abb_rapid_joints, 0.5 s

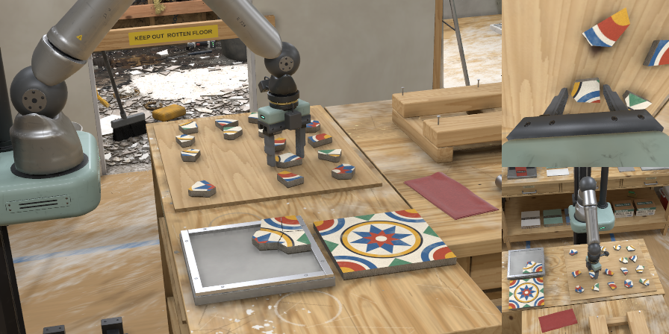R joints 7 37 6 104 -5 39 -110, 555 -22 29, 0 0 -100, 93 37 0, 68. Torso joints 536. Base. Camera 200 -1729 723, 15 91 -38, 98 -18 -5
MoveAbsJ [6.9,37.1,5.7,103.8,-5.2,39.4,-110.1], vmax, fine, tool0;
g_MoveTo 67.5;
Set_torso [535.9];
Set_base [0.0,0.0,0.0];

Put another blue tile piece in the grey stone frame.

MoveAbsJ [7.0,37.2,5.8,103.9,-5.3,39.3,-110.5], vmax, fine, tool0;
g_MoveTo 42.5;
Set_base [0.0,-0.1,0.0];
